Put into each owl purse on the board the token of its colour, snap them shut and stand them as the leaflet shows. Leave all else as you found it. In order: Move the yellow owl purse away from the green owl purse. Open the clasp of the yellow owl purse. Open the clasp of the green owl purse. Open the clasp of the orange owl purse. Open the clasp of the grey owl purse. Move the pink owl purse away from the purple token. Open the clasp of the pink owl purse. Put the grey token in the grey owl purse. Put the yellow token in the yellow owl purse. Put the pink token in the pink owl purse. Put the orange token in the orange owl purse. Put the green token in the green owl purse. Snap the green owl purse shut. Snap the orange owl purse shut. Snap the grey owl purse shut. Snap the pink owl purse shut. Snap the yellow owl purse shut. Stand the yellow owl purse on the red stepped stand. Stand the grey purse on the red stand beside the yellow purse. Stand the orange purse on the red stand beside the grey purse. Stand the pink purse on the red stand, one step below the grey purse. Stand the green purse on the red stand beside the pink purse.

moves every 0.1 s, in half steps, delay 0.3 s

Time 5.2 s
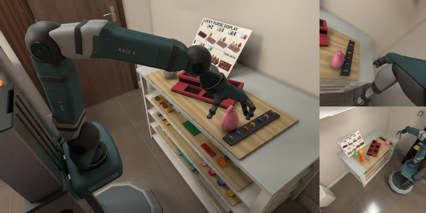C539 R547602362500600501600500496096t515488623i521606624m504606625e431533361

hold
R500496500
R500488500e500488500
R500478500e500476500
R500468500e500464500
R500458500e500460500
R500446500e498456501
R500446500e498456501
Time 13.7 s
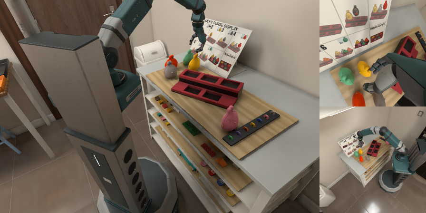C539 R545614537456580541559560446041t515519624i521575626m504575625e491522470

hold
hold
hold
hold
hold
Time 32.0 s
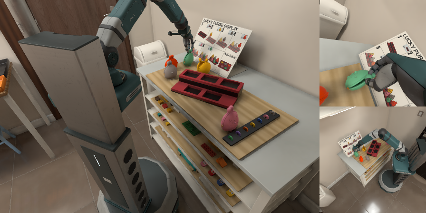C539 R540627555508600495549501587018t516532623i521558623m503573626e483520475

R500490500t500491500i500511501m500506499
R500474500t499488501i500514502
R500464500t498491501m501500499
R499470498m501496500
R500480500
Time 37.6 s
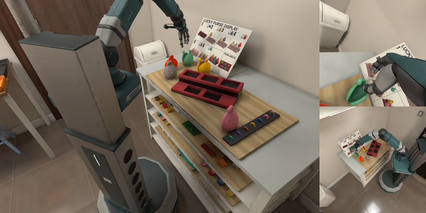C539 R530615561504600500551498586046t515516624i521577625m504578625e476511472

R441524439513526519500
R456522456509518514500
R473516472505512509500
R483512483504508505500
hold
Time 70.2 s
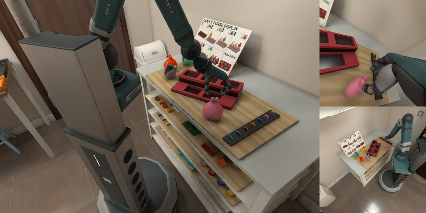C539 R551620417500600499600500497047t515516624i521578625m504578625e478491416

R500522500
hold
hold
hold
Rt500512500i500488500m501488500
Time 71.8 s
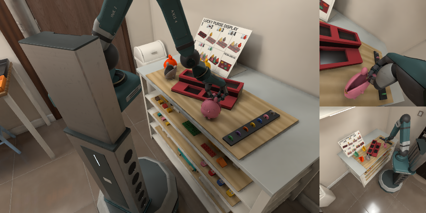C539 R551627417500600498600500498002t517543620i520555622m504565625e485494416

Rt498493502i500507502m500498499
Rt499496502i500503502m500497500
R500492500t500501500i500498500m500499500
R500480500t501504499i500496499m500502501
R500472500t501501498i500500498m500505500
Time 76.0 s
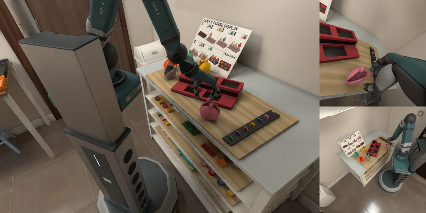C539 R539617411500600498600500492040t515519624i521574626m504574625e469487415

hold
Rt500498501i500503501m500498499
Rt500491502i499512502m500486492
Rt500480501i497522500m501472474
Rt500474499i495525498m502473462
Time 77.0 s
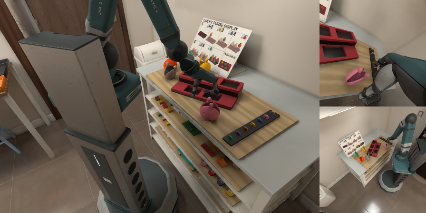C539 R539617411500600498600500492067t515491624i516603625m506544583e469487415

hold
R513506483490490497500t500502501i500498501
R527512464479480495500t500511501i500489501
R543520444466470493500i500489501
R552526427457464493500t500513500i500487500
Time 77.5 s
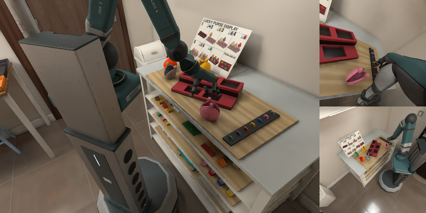C539 R539617411500600498600500492071t515488623i515605624m506544574e470487415

R556540420450460493500t500508500i500487500
R555554418449460493500i500487500
R550564426451464495500t500503498i500487500
R543568437458470496500t500510500i500488500
R530562453467478497500t500512500i500490500
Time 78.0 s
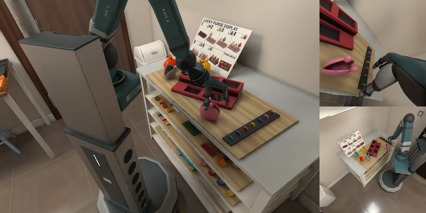C539 R552624393511593465597497523046t515504625i516586625m506544574e486496408

R520550467478486498500t500512500i500496500
R512532481487492499500t500510500i500497500
R507518489491494499500t500501500i499500500
R502508495t501507499i501488498m500500499
Rt500504500i500499500m500500501
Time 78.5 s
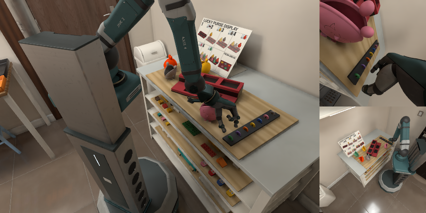C539 R561639379523579443590505543024t515518624i516571625m506543574e501509401

Rm500500501
Rt500510498i500494498m500500499
R500504500t500504500i500497500m500500499
R500518500t500503501
R500534500t500497501i500504501m500500501
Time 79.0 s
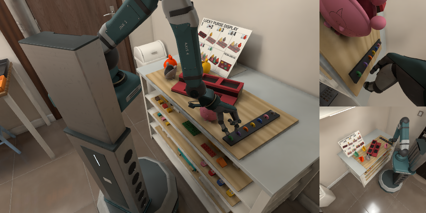C539 R562640379524577441590506544018t515523624i516568625m506543575e502510401

R500538500t501508498i501493498m500500499
R501532502t500501499i499501500m500500501
R499520503t500510498i500493499m500500499
Rt501516495i502486495m500500497
Rt502521493i503480493
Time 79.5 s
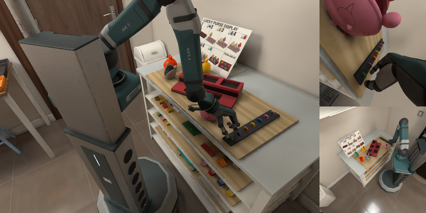C539 R562647379523577441590506544008t516530623i516562624m506543573e507516399

Rt500492502i499507502m500500502
Rt499487504i498512504m500500502
Rt500500501i500500501m500500502
Rt502522492i504478492m500500498
Rt500502500i500499500m500500499
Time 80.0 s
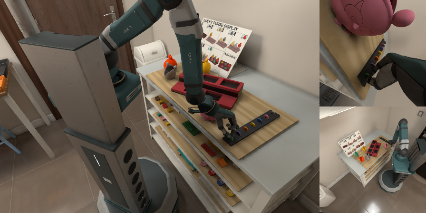C539 R562648379524577441590506544000t516536622i516558624m506543573e507517399

Rt499496502i498505502m500500501
Rt501511497i500490496m500500501
Rt504529486i505472485m500500497
Rt505537479i507465478
Ri507468480
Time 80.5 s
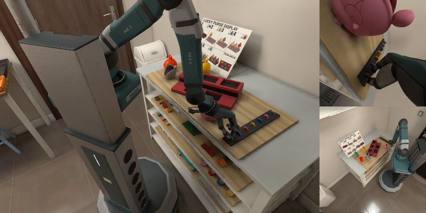C539 R562648379524577441590506544000t516538623i516556624m506543573e507517399

Ri507468480m500500497
Rm500500497
Rm500500497
hold
Rm500500497
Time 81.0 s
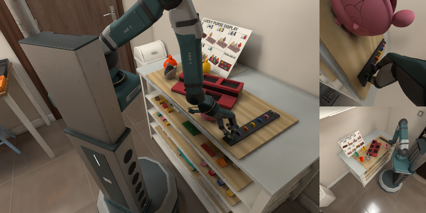C539 R562648379524577441590506544000t515541622i517554623m507544568e507517399

Rt503523489i504478489m500500498
R499498498t501506498i501494498m500500501
Rt500498500i500501500
R500496500t500497500i500503500
R500496500t500491500i500507500m500500501
Rt500489501i499510501m500499503
R500498500m500499504
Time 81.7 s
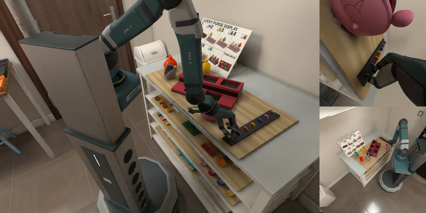C539 R562648379524577441590506544000t515539623i517557624m507544567e507517399

Ri499504501m500499504
Rt500498501m500500502
Rm500500502
hold
R499494498m500501502
R500474500
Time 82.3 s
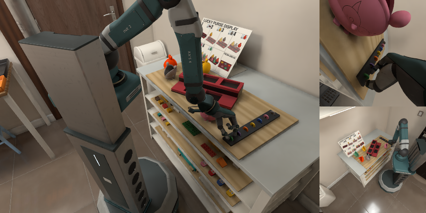C539 R562648379524577441590506544012t515527624i516566625m507542572e507516399

R500460500
R498466501m499501501
R500480500
R502492499
hold
hold
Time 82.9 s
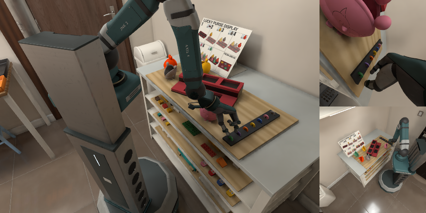C539 R561641379524577441590506544013t515527624i516566625m506544574e502511401

R500516500t500502500
R500534500t500507499i500495499m500500499
R500540500t500501500i500499500m501500500
R500534500t500506499i500495499m500500499
R498520501t500498500i500501500m500500501
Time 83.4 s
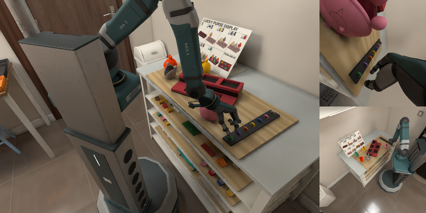C539 R562643379524577441590506544012t515528624i516566625m506544574e504513400

hold
Ri499502501
hold
Rt500504500i500497500
Ri500495500
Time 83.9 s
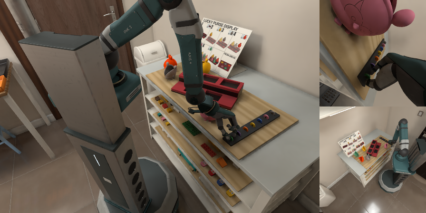C539 R562648379524577441590506544009t515530624i516565625m506544574e507517399

hold
Rt500503500i501496500
Rt500503500i501495500
Rt500503500i501495500
Rt500503500i500495500
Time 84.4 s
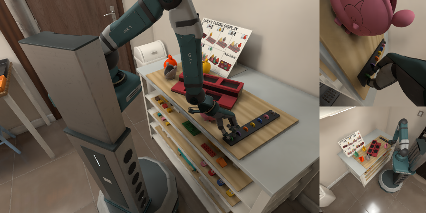C539 R562648379524577441590506544002t515534624i516559625m506544574e507517399

Rt499503500i500495500
Rt499504501i500495500
Rt500507498i501492497m500500499
Rt503522490i504477488m500500497
Rt506536479i508465477
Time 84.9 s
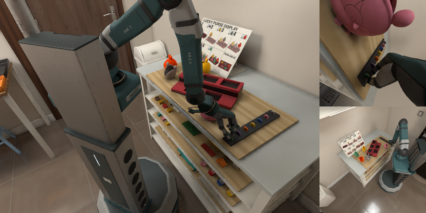C539 R562648379524577441590506544000t515537625i516555626m506544574e507517399

Rt506538477i508463474m500500497
Rt506538478i508462474m500500497
Rt506537478m500500497
Rm500500497
Rm500500497
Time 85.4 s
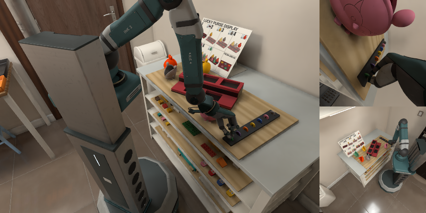C539 R562648379524577441590506544000t515540623i517553625m506544570e507517399

R499496498
R499480498m500500497
R497460503
R494442524502498499500m500500497
R491434550504494499500
R486430578506490498500
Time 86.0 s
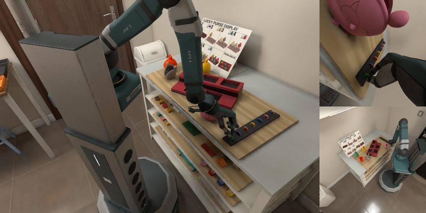C539 R562645379524577441590506544000t515540623i517553625m506544565e505514400

R483430598508486497500
R482428607510484498500
R483428611510482498500
R481428611510482498500
R482430613510482498500
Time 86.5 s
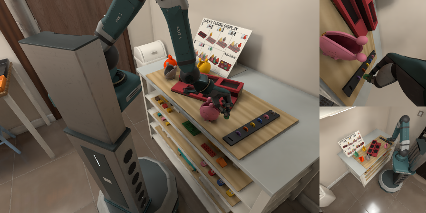C539 R558627399531580449585501553000t513541623i517553625m506544563e491499412

R483434615510480498500t511536478m500501499
R482440620511480500500
R480454625513478500500
R479468629513478500500
R479484634513476501500t514535479
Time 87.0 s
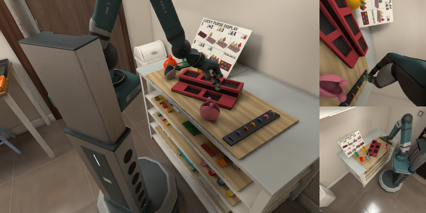C539 R553608431540584463574495567000t510542622i517552625m506545563e471488421

R480494635512476504500
R478498638512478504500
R478500638514478503500
R477500639514478503500
R477502639512480504500t516535479
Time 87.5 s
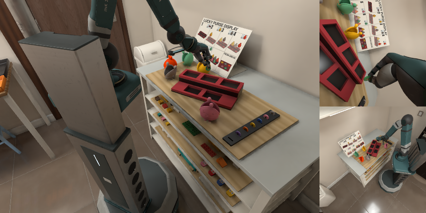C539 R549605460544587478561489579000t510542622i517552625m506545562e467487429

R477500639512480504500
R477502639513482506500
R476508637513484506500
R476514637511484507500
R478520636511486507500t517535478i508463475
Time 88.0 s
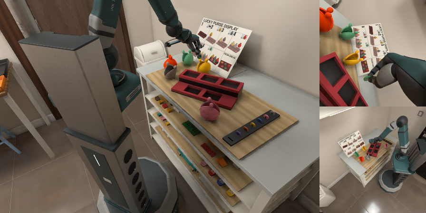C539 R544605494543590494547483586000t510542622i517552625m506545562e469490440

R477522634511488507500
R477526634511488507500
R476528632511490507500
R478528630511492507500t518535478
R477526622509492507500
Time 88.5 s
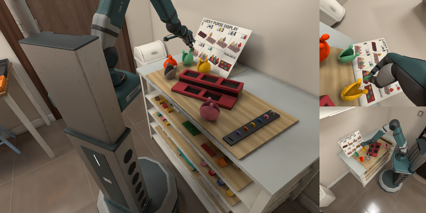C539 R539610528538592506538478590000t510542622i517552625m506545562e474498455

R482522601508494505500
R486518578508496504500
R489512551505498502500t519535478i509463476
R492506531
R497502514503500501500
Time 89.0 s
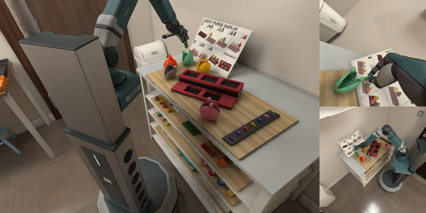C539 R535616555532594515534474590000t510542622i517552625m506545562e477510470

hold
Rt519536477i509463476
R498500501
hold
hold
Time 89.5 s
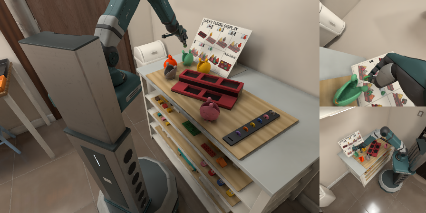C539 R534617559531594516534473590000t512542622i517553625m506545562e477512472

Rt518536477
hold
Rt509535479i510462475
Rt489517490i504481486
Rt488512495i504485489
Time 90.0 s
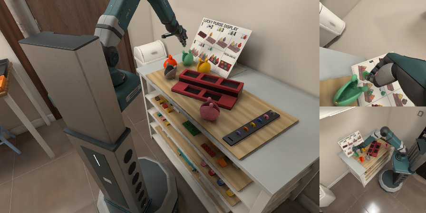C539 R534617559531594517534473590000t532558615i520535617m506545562e477512472

Rt488512494
Ri504481485
Ri505480485
hold
hold
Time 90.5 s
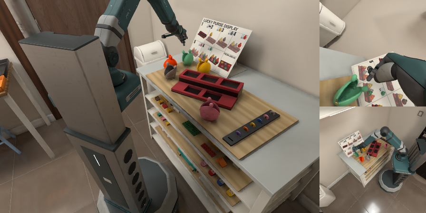C539 R534617559531594517534473590000t533563612i520536618m506545562e477512472

Rt482477513i497514507m500499512
hold
Rt483480511
Rt484487506i499504501m500500503
Rt488500501i501494498m500500499
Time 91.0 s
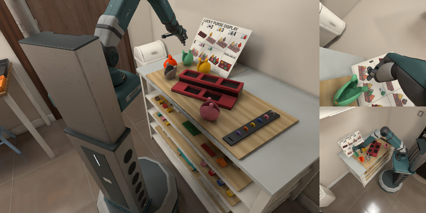C539 R534617559531594517534473590000t531556618i518545624m506543571e477512472

Rt492522488i506471483m500500497
R504500494t495524486i507470481
R516500473497502499500t492510494i503485491m500500499
R530500448495506498500t491486503i499511502m500500502
R546500421495510498500t487473505i497524504m500500503
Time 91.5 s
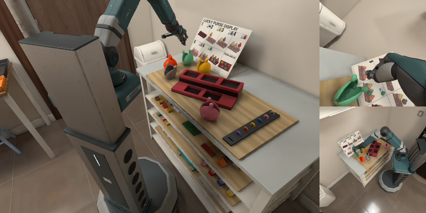C539 R534617559531594516534473590000t529554620i518542622m506544572e477512472

R556500405493514498500t489474505i497524504
R565498393493516498500
R567500388490516497500t494491501
R569500387490516497500
R569500387490518497500
